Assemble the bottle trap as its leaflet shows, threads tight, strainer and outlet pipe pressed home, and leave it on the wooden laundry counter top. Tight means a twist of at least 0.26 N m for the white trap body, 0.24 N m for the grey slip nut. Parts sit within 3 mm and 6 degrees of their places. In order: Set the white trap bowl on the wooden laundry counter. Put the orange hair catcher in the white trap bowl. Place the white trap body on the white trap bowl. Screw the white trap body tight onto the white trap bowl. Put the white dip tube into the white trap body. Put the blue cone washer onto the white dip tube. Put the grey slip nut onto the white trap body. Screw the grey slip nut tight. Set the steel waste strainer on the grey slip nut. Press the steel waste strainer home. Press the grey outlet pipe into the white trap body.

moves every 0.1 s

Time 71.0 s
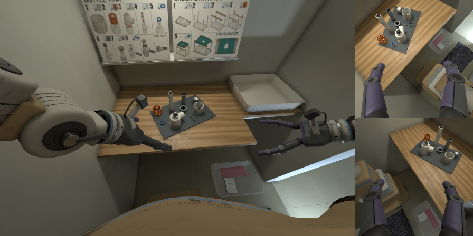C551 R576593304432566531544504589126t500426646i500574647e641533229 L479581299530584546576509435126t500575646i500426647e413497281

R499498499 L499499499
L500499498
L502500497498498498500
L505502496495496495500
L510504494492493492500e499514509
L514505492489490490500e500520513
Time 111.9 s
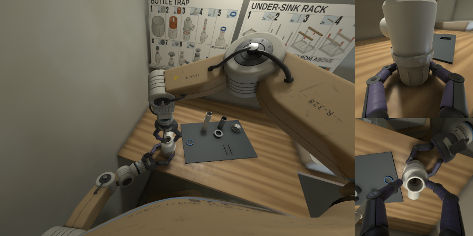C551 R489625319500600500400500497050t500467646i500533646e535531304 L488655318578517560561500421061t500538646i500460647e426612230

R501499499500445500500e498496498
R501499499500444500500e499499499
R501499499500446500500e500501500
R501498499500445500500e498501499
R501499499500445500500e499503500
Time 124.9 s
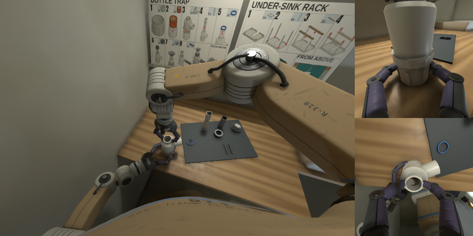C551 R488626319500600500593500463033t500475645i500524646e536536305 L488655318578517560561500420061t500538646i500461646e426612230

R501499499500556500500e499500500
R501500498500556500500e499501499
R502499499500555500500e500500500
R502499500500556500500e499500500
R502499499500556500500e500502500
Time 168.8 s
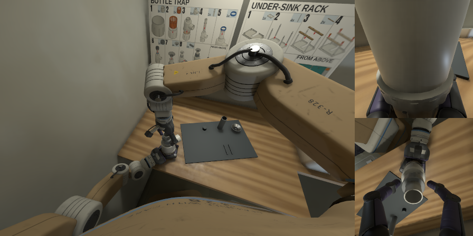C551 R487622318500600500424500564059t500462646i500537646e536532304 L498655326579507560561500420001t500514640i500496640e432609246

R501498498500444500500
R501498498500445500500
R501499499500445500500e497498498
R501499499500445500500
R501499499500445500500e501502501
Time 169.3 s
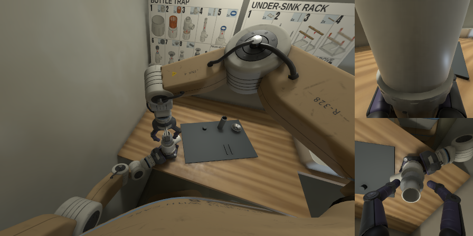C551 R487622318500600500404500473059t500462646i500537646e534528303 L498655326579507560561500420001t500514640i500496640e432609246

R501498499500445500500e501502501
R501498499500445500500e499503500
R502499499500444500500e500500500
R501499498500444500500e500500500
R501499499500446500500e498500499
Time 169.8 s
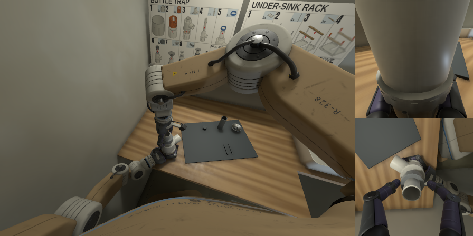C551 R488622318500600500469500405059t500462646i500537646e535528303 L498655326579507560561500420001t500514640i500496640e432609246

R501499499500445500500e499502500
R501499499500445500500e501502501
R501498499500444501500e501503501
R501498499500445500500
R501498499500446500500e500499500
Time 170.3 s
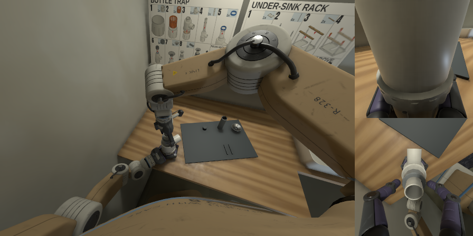C551 R488622318500600499554500416059t500462646i500537646e535528303 L498655326579507560561500420001t500514640i500496640e432609246

R501499498500445500500e499503500
R501499499500446501500e501503501
R501499499500444501500e500500500
R501498499501444501500e500500500
R501498498501446500500e499501500
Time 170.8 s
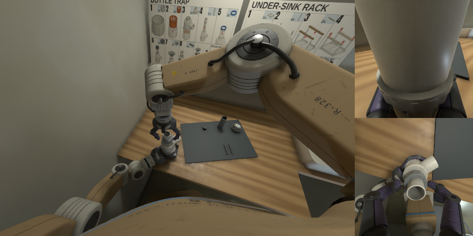C551 R487622318500600500600500507059t500462646i500537646e535528303 L498655326579507560561500420001t500514640i500496640e432609246

R502499499500446500500e499502500
R501499499500445500500e500500500
R501499499500445500500e500501500
R501498499500445500500e500500500
R501498499500444500500e499502500
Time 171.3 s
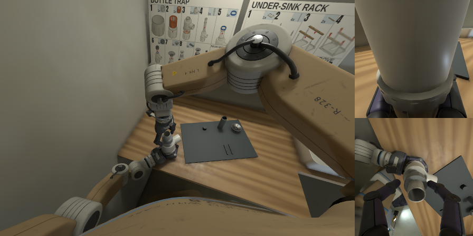C551 R488622318500600500551500586059t500462646i500537646e535528303 L498655326579507560561500420001t500514640i500496640e432609246

R501499499500448500500
R501499499500467500500
R501499499500486500500
hold
hold
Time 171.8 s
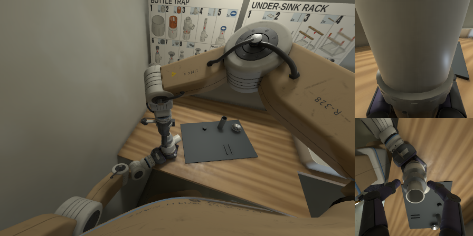C551 R487622318500600500503500600059t500462646i500537646e534527303 L498655326579507560561500420001t500514640i500496640e432609246

hold
hold
R502498499
R503499499
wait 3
Rt500512500i500488500
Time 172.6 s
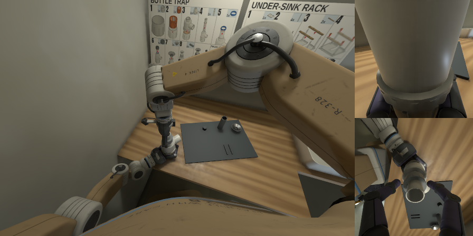C551 R488622318500600500504500600059t500462646i500537646e534527303 L498655326579507560561500420001t500514640i500496640e432609246

R502499500
Rt500504500i500496500
Rt500506498i500487497
R502499499t500519493i500470489
R502499499500503500500t500530488i500456479
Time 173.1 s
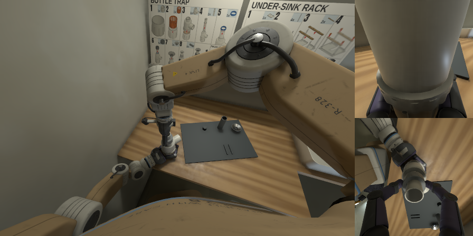C551 R488622318500600500504500600044t500470646i500530646e535527303 L498655326579507560561500420001t500514640i500496640e432609246

R502499499500522500500t500530488
R501499499500542500500t500532487i500455478
R501499499500554500500
R501499499500555500500
R501499499500555500500
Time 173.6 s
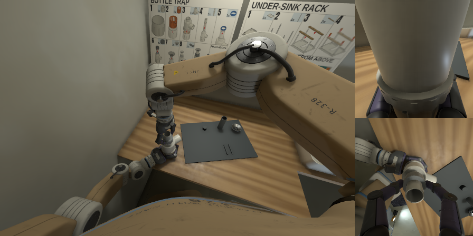C551 R488622319500600499566500575041t500472645i500529646e536531305 L498655326579507560561500420001t500514640i500496640e432609246

R501499498501556500500e501506501
R501499498501555500500e499501499
R501499498500555500500e499499499
R501499499500555500500
R502499499500556500500e499501499
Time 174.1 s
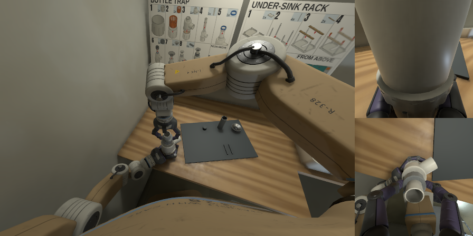C551 R488622319500600500600500497041t500472645i500529646e536533305 L498654326579507561561500421001t500514640i500496640e432609246

R501499498500556500500e498497499
R501499498500556500500 Le499498504
R501499498500555500500e499503499
R501499499500555500500e498499499 Le500501501
R501499498500556500500
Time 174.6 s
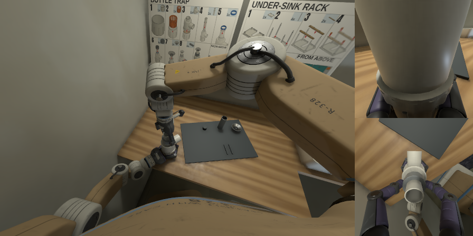C551 R488622319500600500545500411041t500471645i500529646e536532305 L498654326579507560561500420001t500514640i500496640e431609246

R501499498499556500500e500501501
R501499499499556500500e499499500
R501499499500555500500e498501498
R500499498500556500500e499501500
R501499499500555500500e498500499 Le500501501
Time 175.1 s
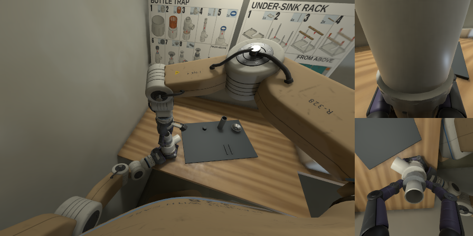C551 R488623318500600500450500413041t500471645i500529646e537533305 L498655326579507560561500420001t500514640i500496640e431609247

R501499499500556500500e498502498
R501499499500556500500e500502501
R501499499500557500500e500500501
R501499499500556500500e499500500
R501499499500556500500e500501501
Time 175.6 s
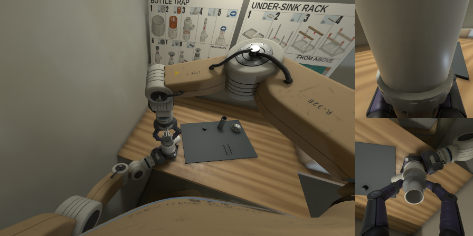C551 R488623318500600500400500493041t500471645i500529646e536533305 L498655326580507560560499420001t500514640i500496640e431609247

R501499499500556500500e499501499
R501499499500556500500e500501501
R501499499500555500500e500501501
R501499500500556500500
R501499499500552500500
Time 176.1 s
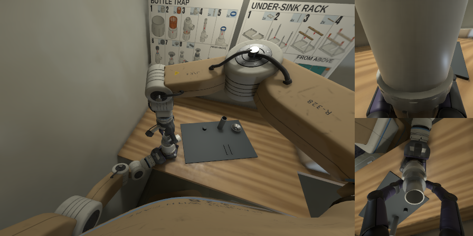C551 R488623319500600500432500573041t500471645i500529646e536535305 L498655326580507560560500420001t500514640i500496640e431609247

R501499499500534500500
hold
hold
R502499499501500500500
hold
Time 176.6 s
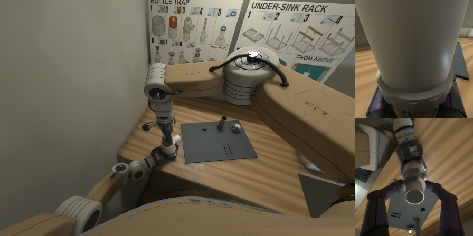C551 R488623318500600499466501594041t500471645i500529646e537537305 L498655326579507560560500420001t500514640i500496640e431609247

hold
R501499499t500524492i500464486
Rt500508498i500487497
R501498499t500499500i500501500
Rt500497500i500503500
Rt500496500i500505500
Rt500494500i500506500
hold
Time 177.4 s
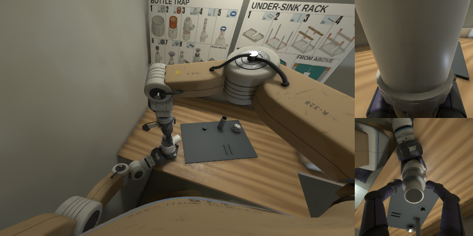C551 R488623319500600500466500594055t500465645i500536646e537537305 L498655326579507560561500420001t500514640i500496640e432609247

Rt500497501
Ri500501501
hold
R501498498500496500500
R501498498500478500500
R501498499500458500500e497489497
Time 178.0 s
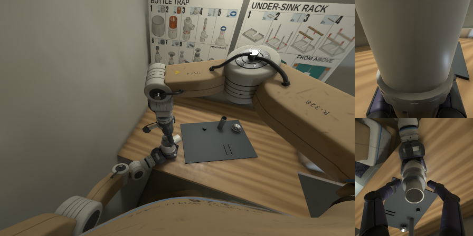C551 R488623318500600500448500586058t500463646i500537647e537536305 L498655326579507560561500420001t500514640i500496640e431609247

R501498499500447500500
R501498499500444500500
R501498499500445501500
R501499499499444500500
R502499499500444500500
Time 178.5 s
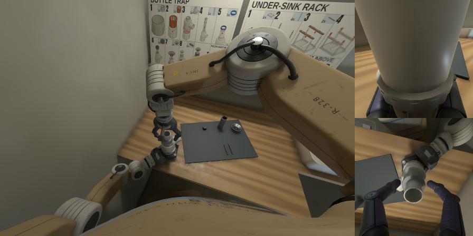C551 R488622319500600500400500505058t500463646i500537647e535529304 L498654326579507560561500420001t500514640i500496640e431609246

R501498499500445500500
R501498498500445500500e499496499
R501498499500445500500
R501499499500445501500e500500500
R501499499500444500500e499503500
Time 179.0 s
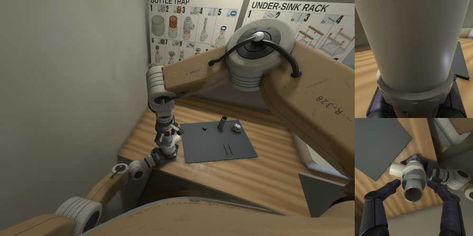C551 R488622319500600500440500420058t500463646i500537647e535526303 L498655326579507560561500420001t500514640i500496640e432609246

R501499498500445500500
R501498499500443500500e498500499
R501498499500445500500e500500500
R502499499500445500500e501503501
R502499499500444500500e501502501
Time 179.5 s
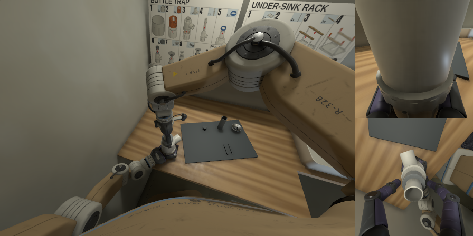C551 R488622318500600500534500406058t500463646i500537647e535526303 L498655326579507560561500420001t500514640i500496640e432609246

R501499499500445501500e501502501
R500498499500444501500e500500500
R501499499500444500500e500500500
R501498498501444500500e500500500
R501499499500444500500e500500500
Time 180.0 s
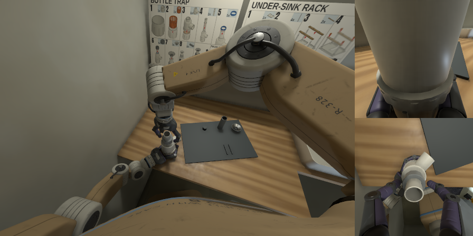C551 R488622318500600500594500467058t500463646i500537647e535527303 L498655326579507560561500420001t500514640i500496640e432609246

R501499499500445500500e500501500
R501499499500445500500e501502501
R501498499500445501500e501502501
R501498499500444501500e500500500
R501499499500445500500e500500500
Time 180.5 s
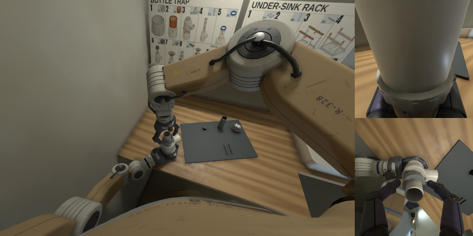C551 R488622318500600500574500568058t500463646i500537647e535527303 L498655326579507560561500420001t500514640i500496640e432609246

R501499498500444500500e499502500
R501498499500445500500e500500500
R501498499500447500500e500500500
R501499499500466500500
R501499499500486500500
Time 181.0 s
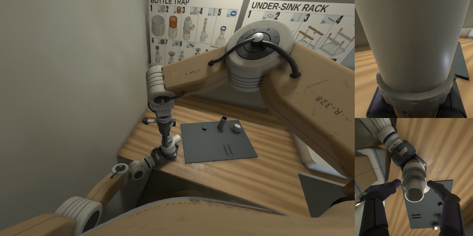C551 R488622318500600499504500600058t500463646i500537647e535527303 L498655326579507560561500420001t500514640i500496640e432609246

hold
hold
R501500498t500506500i500494500
Rt500512500i500488500
R502500499t500505500i500495500
R502500499t500509498i500486497
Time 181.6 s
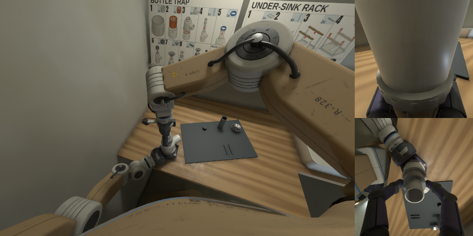C551 R488623318500600500504500600045t500470647i500531647e535527303 L498655326579507560561500420001t500514640i500496640e432609246

Rt500520493i500469489
R501500499500504500500t500531487i500456479
R501499499500522500500t500532486i500455477
R501499499500541500500t500532486i500454477
R502499499500553500500
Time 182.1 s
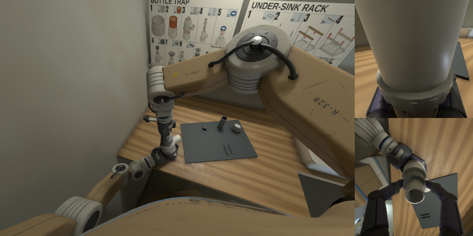C551 R488623318500600499532501595041t500472645i500529646e535529304 L498655326579507560561500420001t500514640i500496640e432609246

R502499499501555500500
R501499499501556500500
R501499499500555500500e500507500
R501499499500556500500
R502499498500556500500e500501500
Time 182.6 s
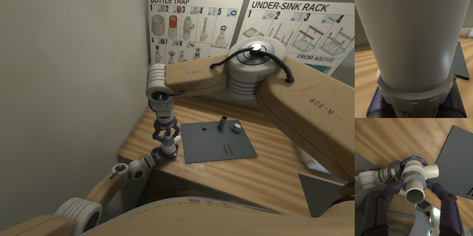C551 R488623319500600500593500536041t500472645i500529646e537533305 L498654326579507560561500420001t500514640i500496640e432609246

R502499498500556500500e499499499 Le500497504
R501499499500556500500
R501499498500555499500e498503500
R501499499500556499500e497498499
R502499499500556500500
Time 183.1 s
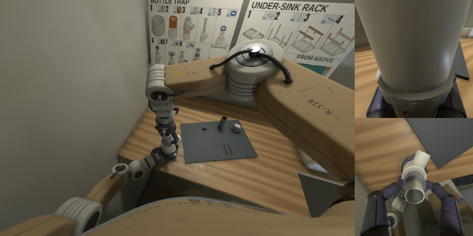C551 R488623319500600500576500434041t500472645i500529646e536533305 L498655326579507561561500420001t500514640i500496640e432609246

R501499498500556500500e499501499
R502499498500556500500e499499499
R501499498500556500500e498499498
R501499499500556500500e500501501
R501499499499556500500e499500500
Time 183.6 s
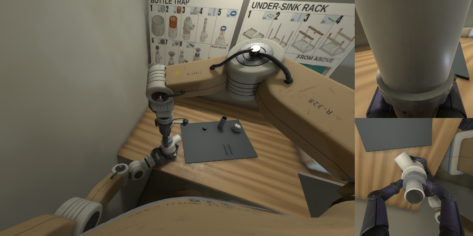C551 R489623319500600500496500400041t500472645i500529646e537534305 L498655326579507561561500421001t500514640i500496640e432609246

R501499498500555500500
R501499498500555500500e500503500
R501499499500556500500e498499498
R501499499500556500500
R501499499500556500500e499502499
